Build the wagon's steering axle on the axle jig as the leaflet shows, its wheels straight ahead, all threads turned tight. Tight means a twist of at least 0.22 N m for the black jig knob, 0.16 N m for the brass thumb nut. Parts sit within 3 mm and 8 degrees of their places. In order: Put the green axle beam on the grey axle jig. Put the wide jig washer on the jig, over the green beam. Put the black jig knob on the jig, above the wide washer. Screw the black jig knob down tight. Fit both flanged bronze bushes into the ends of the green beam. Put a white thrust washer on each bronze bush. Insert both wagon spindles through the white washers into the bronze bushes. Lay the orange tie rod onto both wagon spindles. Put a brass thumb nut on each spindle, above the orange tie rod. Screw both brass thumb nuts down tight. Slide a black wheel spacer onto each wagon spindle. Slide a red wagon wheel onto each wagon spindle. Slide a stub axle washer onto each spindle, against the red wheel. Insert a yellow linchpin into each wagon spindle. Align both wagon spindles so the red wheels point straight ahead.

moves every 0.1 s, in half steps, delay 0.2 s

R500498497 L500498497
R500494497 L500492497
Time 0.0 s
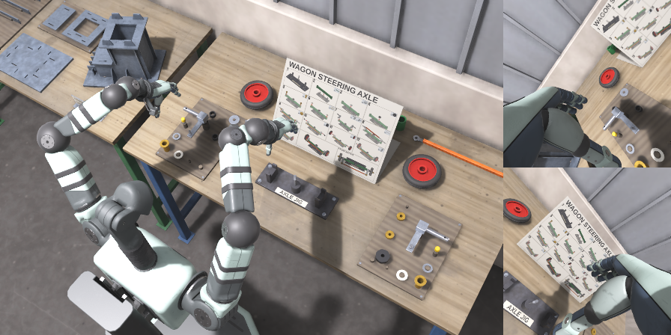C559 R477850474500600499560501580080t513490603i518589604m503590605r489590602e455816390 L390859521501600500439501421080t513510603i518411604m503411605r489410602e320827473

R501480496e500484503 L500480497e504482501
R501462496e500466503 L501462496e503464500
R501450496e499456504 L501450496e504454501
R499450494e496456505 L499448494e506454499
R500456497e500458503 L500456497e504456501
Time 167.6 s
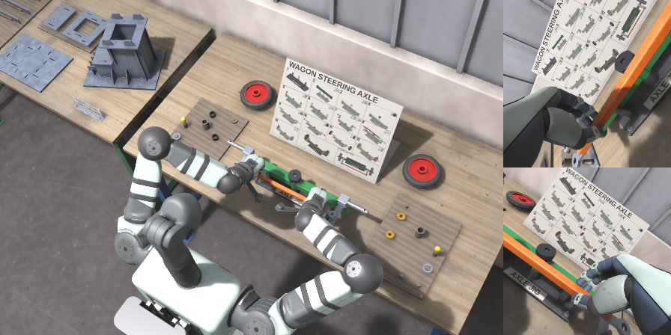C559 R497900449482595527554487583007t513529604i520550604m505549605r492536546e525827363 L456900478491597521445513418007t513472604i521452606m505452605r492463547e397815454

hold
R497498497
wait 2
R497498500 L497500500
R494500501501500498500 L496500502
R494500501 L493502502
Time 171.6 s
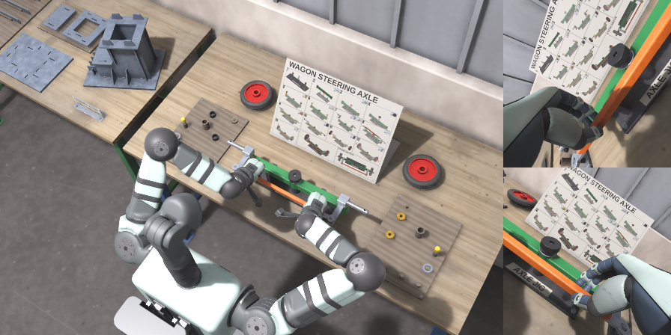C559 R496906449480594529554486583007t513529604i520550605m506549605r492536546e526831365 L455904478489596524444514418007t512471604i520452606m505451605r492463547e401817454

R497504500500500500500 L496506502
R496504499 L496504499
R495504496 L494504495
R499504494 L497504495
R501504496 L500504497
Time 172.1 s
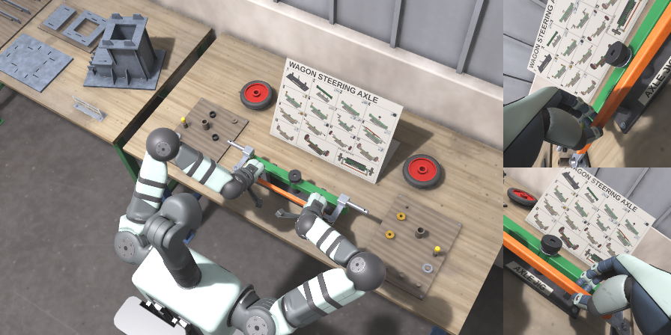C559 R496908449480594529554486583007t513529604i520550605m506549605r492536546e527832366 L455906478489596524444514418007t512471604i520452606m505452605r492463547e402818455

R501504498 L500504500
R499504502 L499506502
R497506500 L497504500
R497504497 L497504497
R498500496
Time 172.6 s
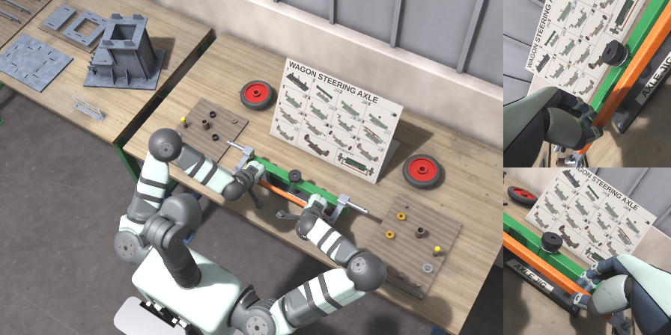C559 R496910449480594529554486583007t514529604i520550605m506549605r492536546e527833366 L455908478489596524444514418007t512472604i520452606m505452605r492463547e403819455

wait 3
R498500499t500507498i500497499m499496499 Lt500491497i499505498m500504498
Rt500501500i500499500m500499500 Lt500501500i500501500m500501500
Rt500499500i500501500m500501500 Li500499500m500499500
Li500499500m500499500
Rt500499500i500501500m500501500 Lt500500499i500499500m500498500
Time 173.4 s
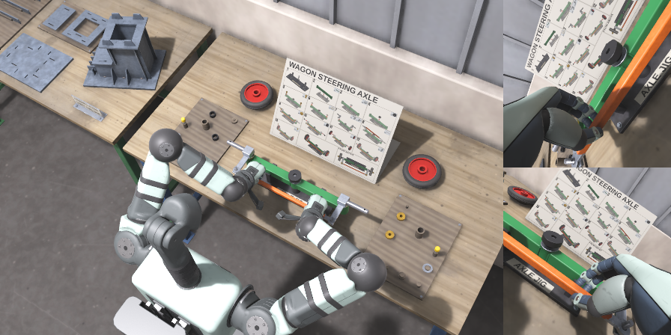C559 R496910449480594529554486583008t514529604i520550605m505549605r492536546e528833366 L455908478489596524444514418008t512473604i520452606m505452605r492463547e404819455

Ri500502500m500501500 L497500500t500501500i500498500
Rt500495500i500505500m500506500 Lt500505500i500495500m500495500
Rt499493500i500506500m500507500r500499504 Lt500508501i500491500m500493500r500501504
Rt499495500r500497505 Lt500506501i500493500
Rr500497506 Lt500502500r500501504
Rr500499505 Lm501498500r500501504
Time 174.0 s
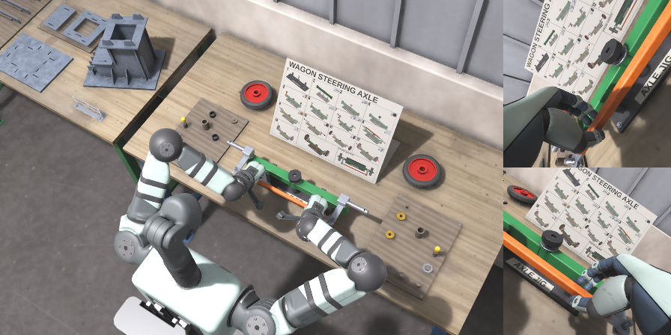C559 R497910449480594529554486583018t513524604i520555605m506555605r492536547e528833366 L455909478489596524444514418018t512477604i520447606m505446605r492464547e404819455

Rr500500504 Lr500501504
Rr500501503 Lr500501504
hold
hold
hold
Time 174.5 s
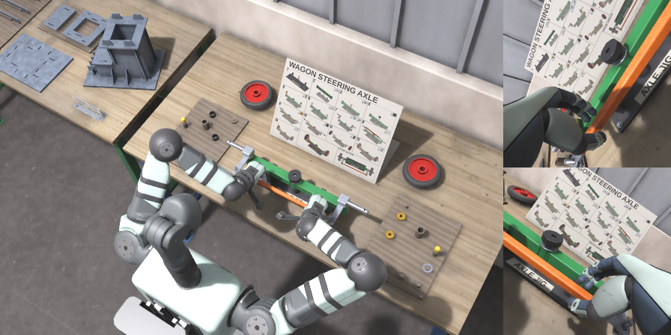C559 R496910449480594529554486583023t513521604i520557605m506558605r492534555e528833366 L455909478489596524444514418024t512479604i520442606m506442606r492466555e404819455

hold
R496500499
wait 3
R512474489500500503500t500496500i500504500m500504500 L503468493498504499500t500503501i500497500m500497500
R530452476501500508500t500493500i500507500m500507500e519510425 L509440486497510500500t500507501i500493500m500493500
R555454455504500514500t500492500i500508500m500507500 L520440472494522501500t500507500i500492500m500493500
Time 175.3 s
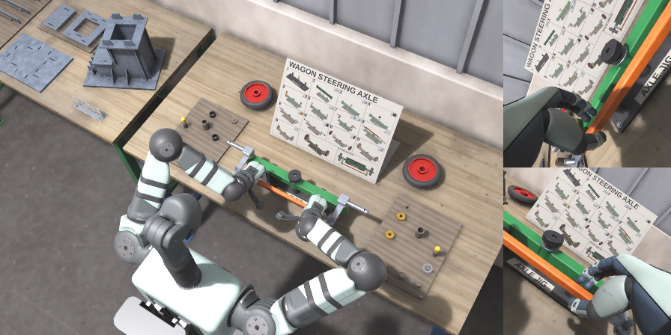C559 R496910449480594529554486583024t513521604i520557605m506558605r492534555e528833366 L455908478489596524444514418024t512479604i520442606m506442606r492466555e404819455

R573476438505498519500m500505500 L532460461492530501500
R587494434505498522500 L540478458492534501500
R590500434505498522500 L541492459490536500500e488510518
R587502434505500522500 L539498462490536500500e491516521
R583500436504500521500 L536500462490536500500e495516519
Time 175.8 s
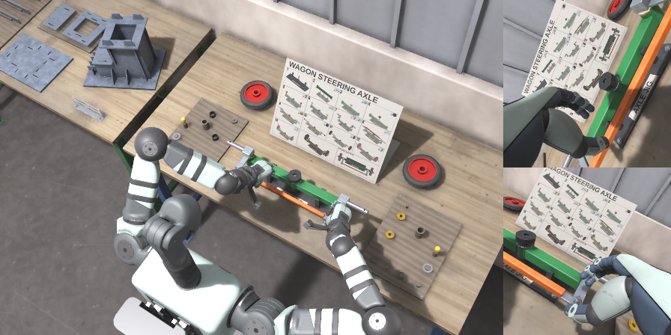C559 R514903436465588532555492583040t513513604i520566605m506565605r492534555e534845337 L463897470494598520427509433039t512486604i520434606m506435606r492466555e395814454

R578500439505498519500 L534500458489536501500e500516516
R574500441503498518500 L537498458489534501500e503516515
R560502451503500515500 L538498459490534500500
R543500466501500511500 L537500461490536500500
R522498482501500506500 L536500459490536500500
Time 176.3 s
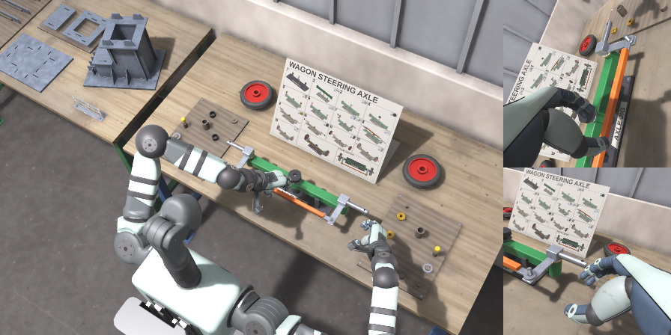C559 R534903420449579535555499583040t513513604i520566605m506566605r492534555e530865315 L474897459498599513409504459039t512487604i520434606m506435606r492466555e394817458

L536498459490534500500
L536498459490534500500
L536498459492536501500
L534500461492534501500
L531500466492528501500
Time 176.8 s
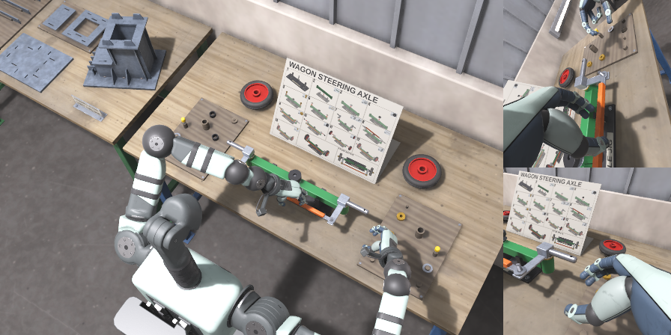C559 R539903417446577535555500583040t513513604i520566605m506566605r492534555e529868313 L484897449500600504401501489039t512487604i520434606m506435606r492466555e398822460

L518498478494516501500
L505498491498506499500
hold
hold
hold
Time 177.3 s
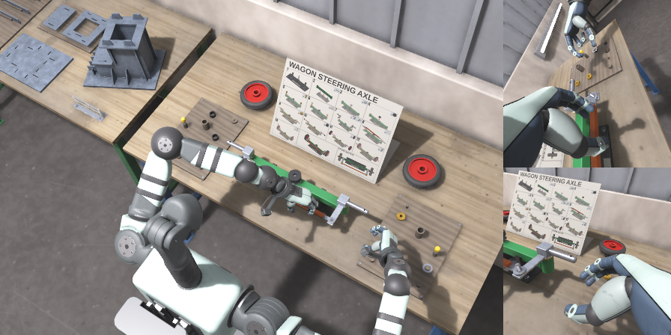C559 R539903417446577535555500583040t513513604i520566605m506566605r492534555e529868313 L490897443500600500400500506039t512487604i520434606m506435606r492466555e403824460

hold
B501497500
B505489500
B511477500
R505502497 B518466499
B522456499
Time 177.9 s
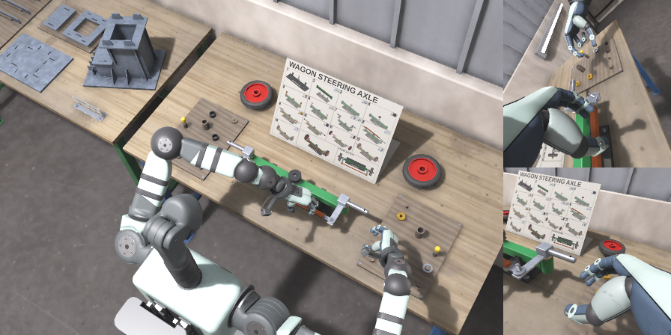C559 R540902417447577535555500583040t513513604i520566605m506566605r492534555e531868313 L491897443501600500400501506039t512487604i520434606m506435606r492466555e404824460

B525449499
B527445499
B527445499
B526448499
B523453499
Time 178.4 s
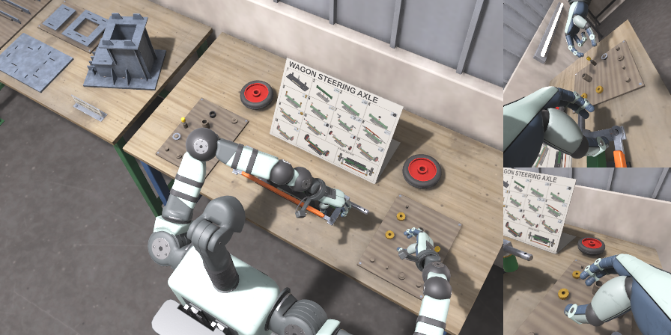C559 R567903413446577535555500583040t513513604i520566605m506566605r492534555e556868309 L518898440500600500400500507039t512487604i520434606m506435606r492466555e430825457

B519461499
B514472500
B509483500
hold
hold
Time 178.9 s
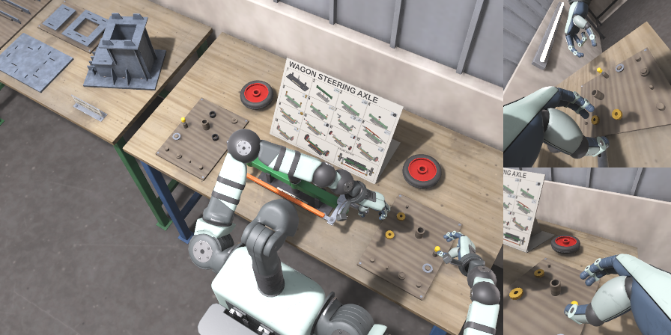C559 R593903409446577536556500583040t513513604i520566605m506566605r492534555e581868306 L544898436500600500400500507039t512487604i520434606m506435606r492466555e455824454

hold
hold
hold
hold
hold
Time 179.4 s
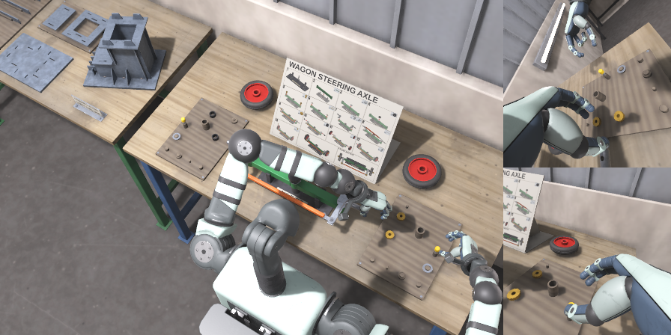C559 R593902409447577536556500583040t513513604i520566605m506566605r492534555e583868306 L544897436501600500400501507039t512487604i520434606m506435606r492466555e457824454

hold
L505518497500488500500
L519540495500474500500
R501500498 L528550494500468500500
L528550494500466500500
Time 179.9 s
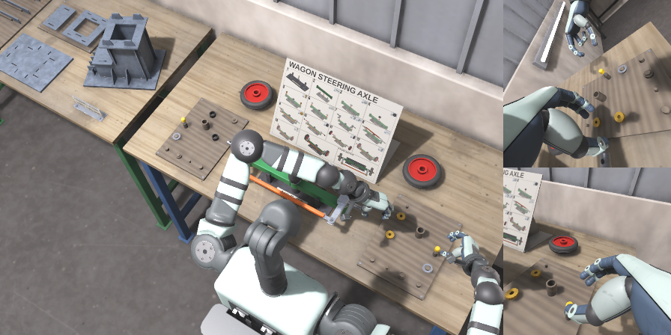C559 R593902409447577536556500583040t513513604i520566605m506566605r492534555e583868306 L545899436500600500400500504039t512487604i520434606m506435606r492466555e458825454

L524550496501466498500
L524550496501466498500
L524550496500468500500
R496498499 L522552495500470500500
L519548495501476498500
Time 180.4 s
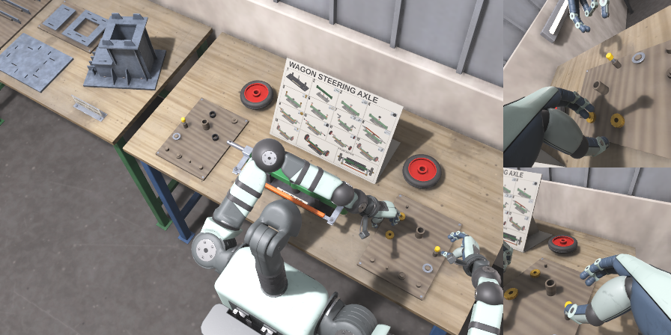C559 R594903409447577536556500583040t513513604i520566605m506566605r492534555e583868306 L553912435500600500404500474039t512487604i520434606m506435606r492466555e472831448

L513538497501482498500
L504522498
hold
L496500499500500500500
hold
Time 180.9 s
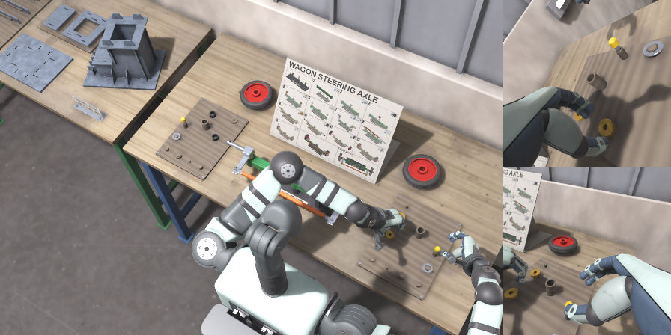C559 R594903409447577536556500583040t513513604i520566605m506566605r492534555e583868306 L558923434500600500410500456039t512487604i520434606m506435606r492466555e482838443

hold
hold
L500516500
L502532501
L500534500
L498526499
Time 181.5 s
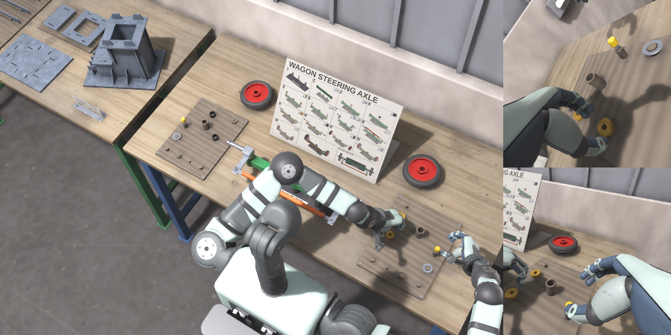C559 R594903409447577536556500583040t513513604i520566605m506566605r492534555e583868306 L558925434500600500410500456039t512487604i520434606m506435606r492466555e482839443

L497514500
hold
hold
hold
Lt500496500i500505499m500504499
Lt500494500i500506499m500506499
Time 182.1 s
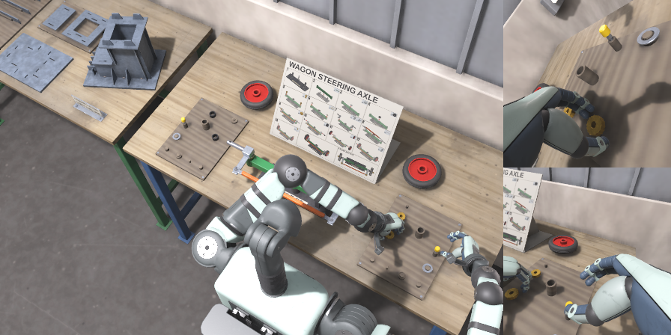C559 R594903409447577536556500583040t513513604i520566605m506566605r492534555e583868306 L559931435500600500410500456039t512487604i520434606m506435606r492466555e484842443

Li500506500m500505500
Lt500496500i500504500m500504500
Lt500496500i500504500m500504500
Li500505500m500505500
Lt500496500i500505500m500505500
Lt500501500i500505500m500499500
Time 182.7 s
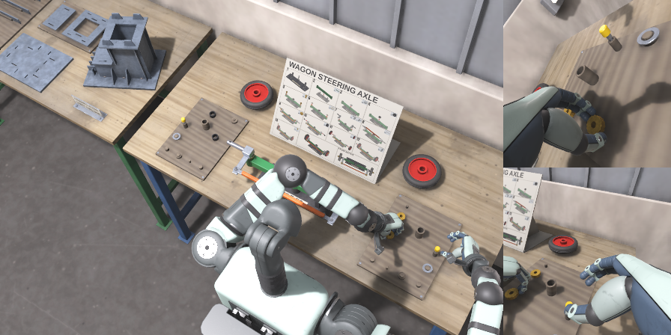C559 R594903409447577536556500583040t513513604i520566605m506566605r492534555e583868306 L559931435500600500410500456026t512480604i520441605m506441605r492466555e484842443

Lt501497499i500501499m500501499
Lt501490498i499503499m499504499r500500498
Lt502483495i499505498m499507497
Lt501490498i499504499m500504499r500500497
Lt501490498i499505499m500505499
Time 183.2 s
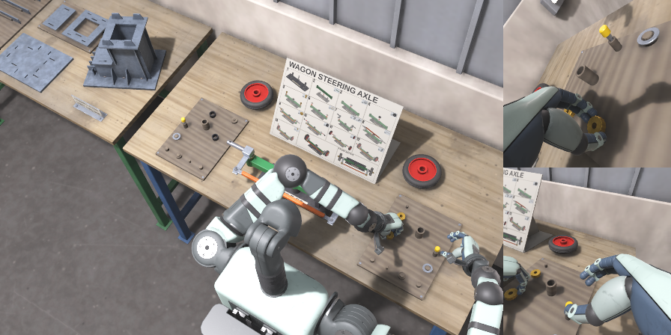C559 R594903409447577536556500583040t513513604i520566605m506566605r492534555e583868306 L559931435500600500410500456022t512479604i520444605m505444605r492466555e484842443

Lt501490498i499506499m500505499r500500498
Lm500505498r500500498
Lt501489497m500505498r500500498
Lr500500498
L497486500t501488497i499506498m500505498r500500498e499500502
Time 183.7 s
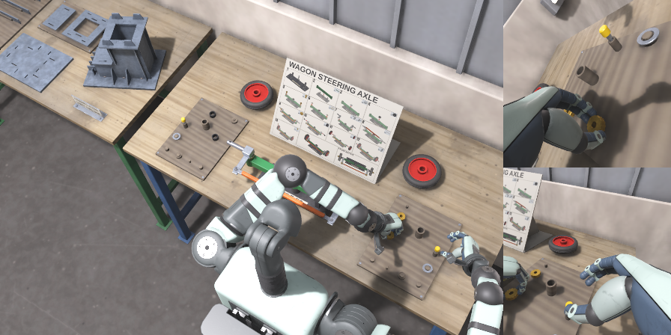C559 R594903409447577536556500583040t513513604i520566605m506566605r492534555e583868306 L559931435500600500410500456021t513478604i520444605m505444605r492466552e484842443

L497462500r500500498e492484501
L497432500t500487497r500499498e485464496
L497404500m500506498e479448491
L489394507502494501500t501486496i499507498r500499499e472442490
L476396517502486501500t502484495i499508498m500507497r500499499
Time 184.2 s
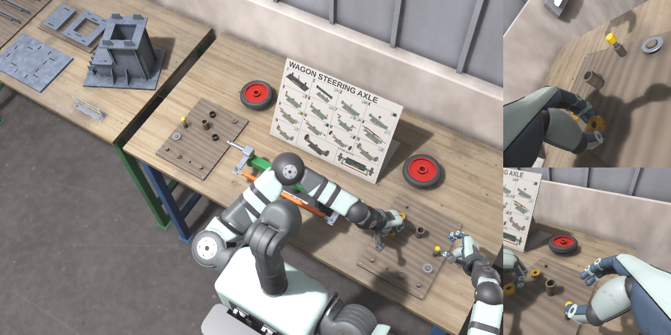C559 R594903409447577536556500583040t513513604i520566605m506566605r492534555e583868306 L559923435500600500410500456020t512478604i520445605m505444605r492466549e482838443

L459416531500476500500
L443448541500468500500
R490502512499494494500 L434474549500464500500
R478512531497482485500 L433488551500462500500
R468518546496472476500 L432494553500460500500
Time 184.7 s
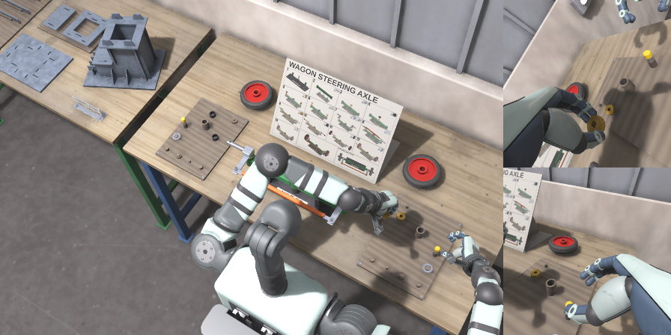C559 R594903409447577536556500583040t513513604i520566605m506566605r492534555e583868306 L551901440500600500418500442020t512477604i520444605m506444605r492464547e472824443

R464520551496470473500 L432496553502460501500
R464520551497470475500 L432494553502460501500
R464520548497470475500 L431494550502462501500e475496515
R464520548496470473500 L431494550500462500500e474492510
R462520549496470473500 L433496551500462500500e477480494
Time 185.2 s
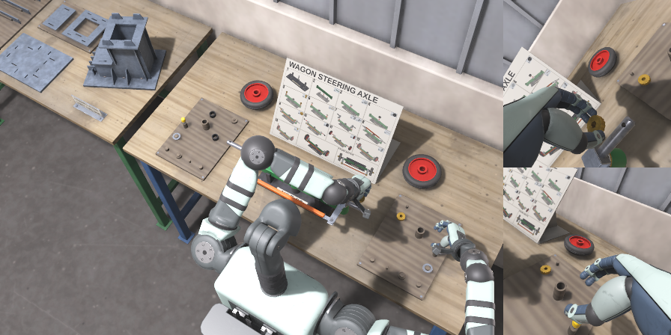C559 R587908420455587522535494593040t513513604i520566605m506566605r492534555e587856317 L534899454500600500443500418020t512477604i520444605m506444605r492464547e464820446

R464520551497470475500 L433494551500460500500e477470481
R465520549497470475500 L432494548502460501500e479478488
R464520548496470473500 L432492548502462501500e479484494
R462520549496470473500 L431494550500462500500e479484494
R462522549497470475500 L432494553500460500500e480488496
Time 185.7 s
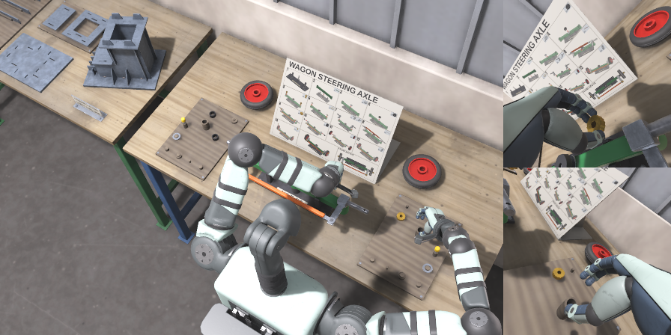C559 R579914432473596509506493600040t513513604i520566605m506566605r492534555e589847337 L517898467500600500476500403020t512477604i520444605m506444605r492464547e457815445

R464524548497472475500 L430494551502460501500e484490495
R465526543496474476500 L437494546502464501500e487490494
R470530537496476479500 L446494538500470500500
R480526525499484486500 L462496528500478500500
R491512511 L480496512
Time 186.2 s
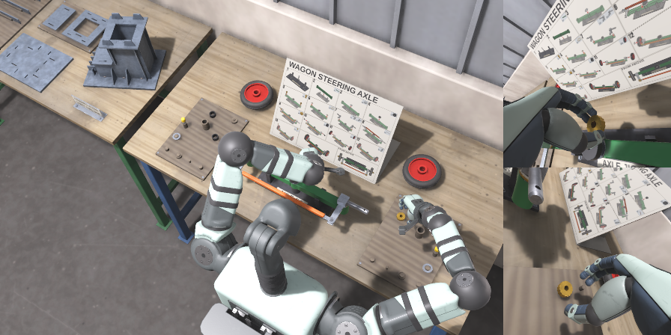C559 R570921445494600501479498598040t513513604i520566605m506566605r492534555e586842357 L499897480500600500510500401020t512477604i520444605m506444605r492464547e451811444

R497500500501498498500
hold
L500498497
hold
hold
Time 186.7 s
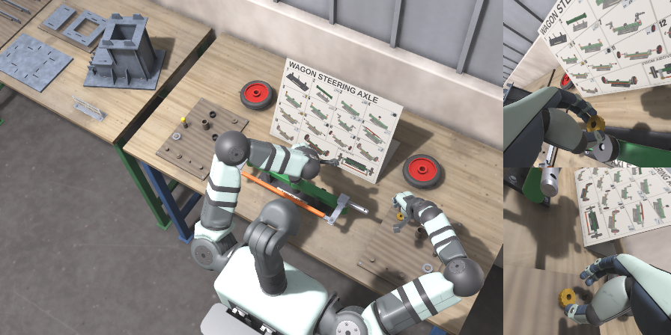C559 R568924448500600500471500596040t513513604i520566605m506566605r492534555e584842363 L495897483500600500520500402020t512477604i520444605m506444605r492464547e449811444

L499500502
hold
hold
hold
R500518497
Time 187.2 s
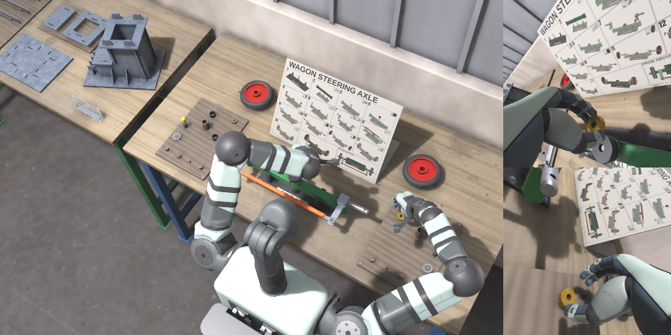C559 R568924448500600500471500596040t513513604i520566605m506566605r492534555e584842363 L495897483500600500520500402020t512477604i520444605m506444605r492464547e450811444

R503534497498502499500
R503538497
R500528497
R497516497
hold
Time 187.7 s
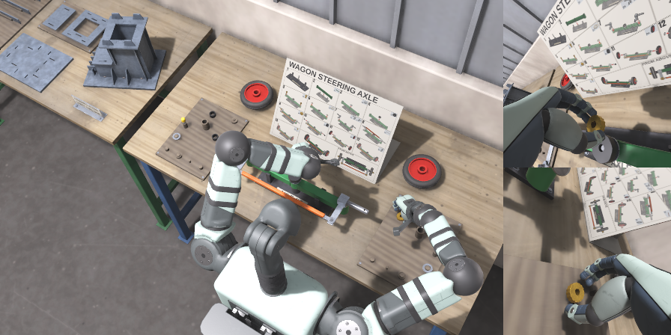C559 R569931448500600500472501596040t513513604i520566605m506566605r492534555e585845365 L495897483500600500520500402020t512477604i520444605m506444605r492464547e450811444

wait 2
Rt500502500i500498500m500498500
Rt500506500i500495500m500495500
Rm500495500
Rt500505500i500495500m500495500
Rt500504500i500495500m500495500
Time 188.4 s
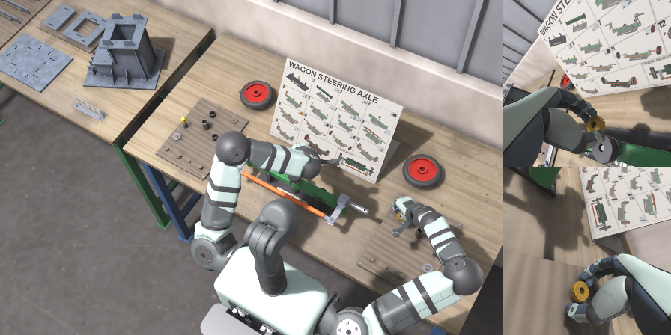C559 R569932448500600500472501596034t513516604i520563605m506563605r492534555e585846365 L495897483500600500520500402020t512477604i520444605m506444605r492464547e450811444

Rt500504500m500495500
Rt500504500i500495500m500495500
Rt500504500i500495500m500494500
Rt500499500m500499500
Rt500503499i499499500m500498499
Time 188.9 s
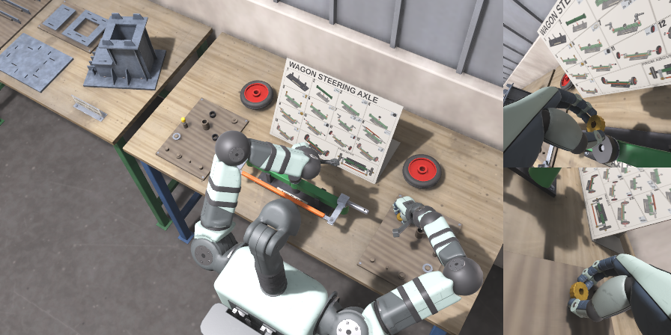C559 R569932448500600500472500596023t513521605i520557605m506557606r492534555e585846365 L495897483500600500520500402020t512477604i520444605m506444605r492464547e450811444

Rt501511497i499498499m499496498r500500499
Rt501518495i499495498m499493497r500500497
Rt501518495i499493498m499492497
Ri499492498m500491496
Rr500500498
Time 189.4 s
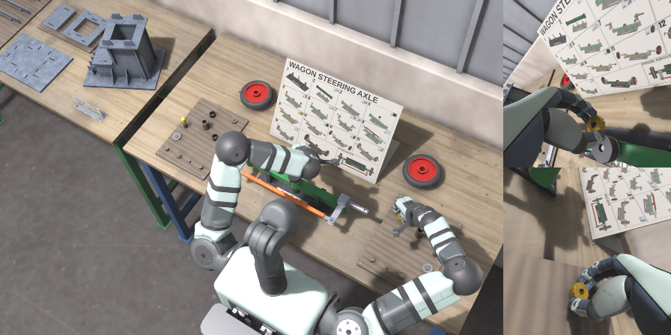C559 R569932448500600500472501596020t513523604i520555605m505556606r492534554e585846365 L495897483500600500520500402020t512477604i520444605m506444605r492464547e450811444

Rr500500498 Lt502486496i499509497m499508497
Rr500500498
R498494499
R497476497r500500498
R498456493
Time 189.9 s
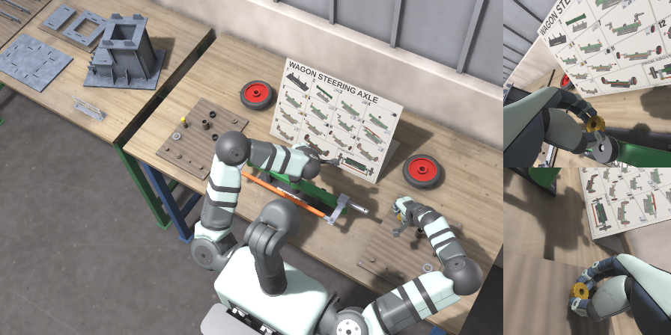C559 R569932448500600500472501596019t513523604i520555605m505555605r492534551e585846365 L495897483500600500520500402020t512477604i520445605m505445605r492464547e450811444

R497434482500502500500e501472467
R497420469500504500500r500501498
R497412459500506500500
R498414452500508500500
R498420452500508500500
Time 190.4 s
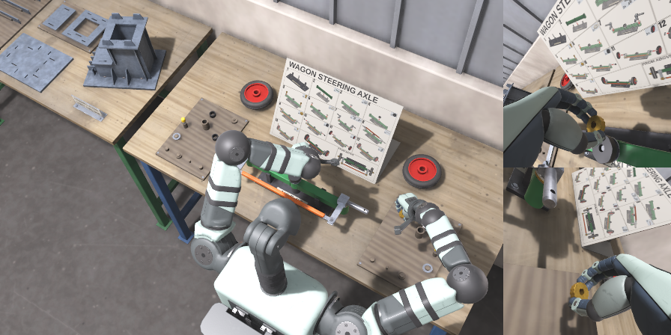C559 R569918443501600500474500597019t513523604i520555605m505555605r492534548e585840358 L495897483500600500520500402020t512477604i520445605m505445605r492464547e450811444

R497432456500506500500m500491497r500501499
R497444466500504500500
R497458475500504500500
R497476485
R497490495
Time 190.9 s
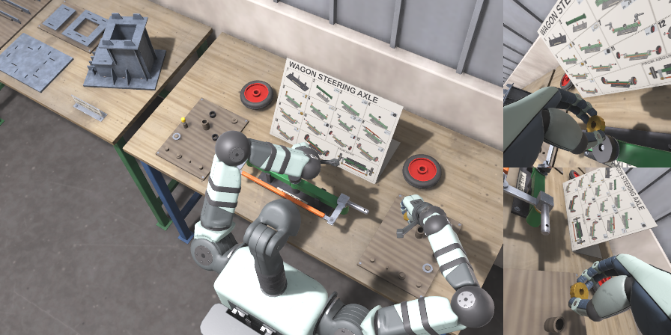C559 R569900433501600500480500598019t513523604i520555605m506555605r492536547e583832343 L495897483500600500520500402020t512477604i520445605m505445605r492464547e450811444

hold
hold
B500501500
B497506500
B491517500
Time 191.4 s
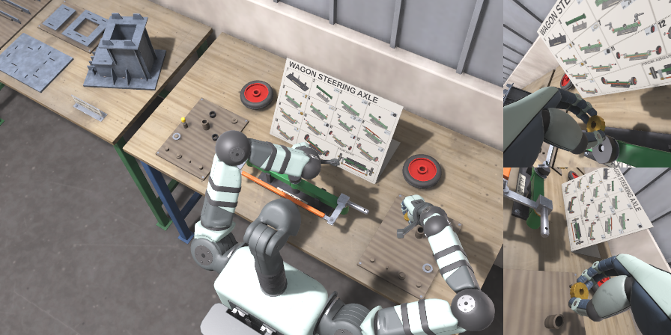C559 R569898432501600500481500598019t513523604i520555605m506555605r492536547e583831341 L495897483500600500520500402020t512477604i520445605m505445605r492464547e450811445

B484530500
B479541500
B475549500
B472555500
B470557500
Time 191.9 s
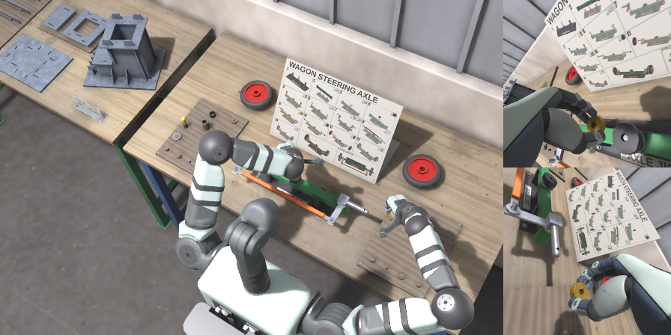C559 R554898433500600500481500598019t513523604i520555605m506555605r492536547e570831342 L480897485500600500520500402020t512477604i520445605m505445605r492464547e437811446

B471556500
B473551500
B477544500
B482535501
B488524501
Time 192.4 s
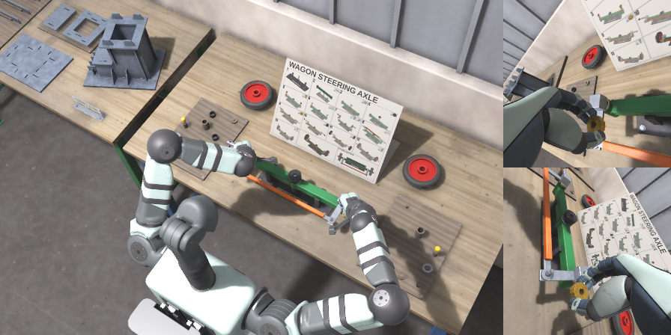C559 R521898437501600500481500598019t513523604i520555605m506555605r492536547e538831345 L447897488500600500520500402020t512477604i520445605m505445605r492464547e405811449

B494511500
Lt501485496
hold
hold
hold
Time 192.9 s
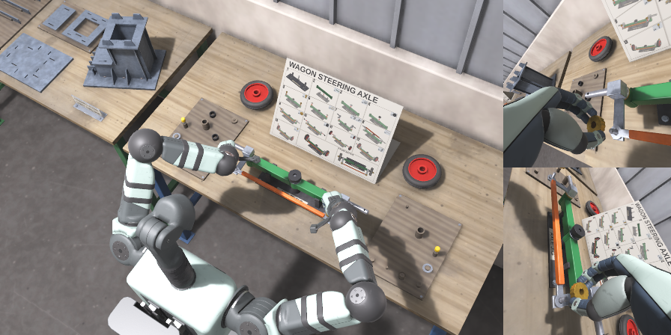C559 R512898438501600500481500598019t513523604i520555605m506555605r492536547e526831347 L438897490500600500520500402020t512477604i520445605m505445605r492464547e393811451

hold
hold
hold
hold
hold
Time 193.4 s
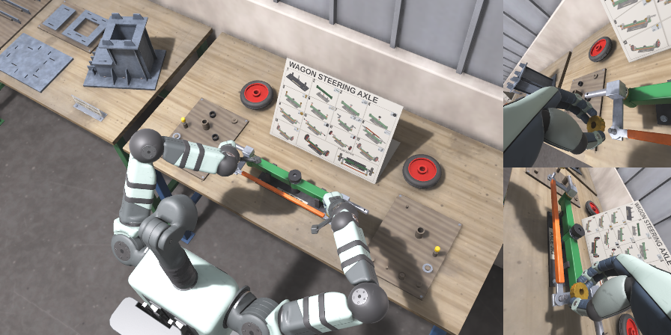C559 R512898438501600500481500598019t513523604i520555605m506555605r492536547e526831347 L438897489500600500520500402020t512478604i520445605m505445605r492464547e393811450

hold
R494508495504500495500 L495510496501500498500
R491520492506500492500 L496520492504500498500
R492522494505500494500 L498524493
R495518496504500495500 L499520494503500500500
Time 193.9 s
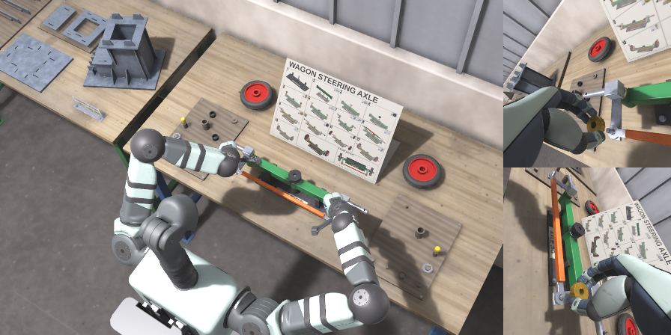C559 R512899437502600502481499598019t513523604i520555605m506555605r492536547e527831346 L438898489500600501520501402020t512478604i520445605m505445605r492464547e393812451

R497508497
hold
L496498499
hold
hold
